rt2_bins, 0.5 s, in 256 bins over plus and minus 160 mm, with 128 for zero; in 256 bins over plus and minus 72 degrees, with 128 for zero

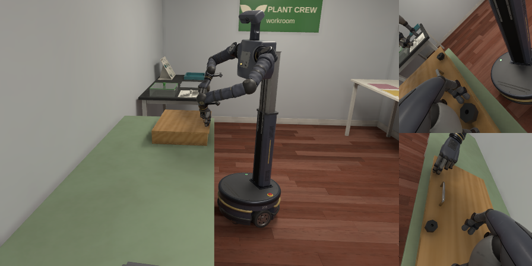R 353 -181 1022, 0 0 -100, 81 59 0, 61, tips 15 9 125, 23 85 126, 6 85 125, -10 40 66, -21 39 60. L 475 154 918, -1 0 -100, 56 83 0, 52, tips 15 -13 124, 24 -80 125, 6 -80 125, -10 -40 66, -21 -39 59. Base. Camera 1305 2095 1588, -35 -88 -33, -93 37 2

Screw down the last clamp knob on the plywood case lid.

0 128 128 128 128 128 128 91 128 128 128 128 128 128 128 128 128 128 128 128 128 128 128 128 128 128 128 128 194 117 128 128 128 128 128 128 128 128 128 128 128 128 128 128 128 128 128 128
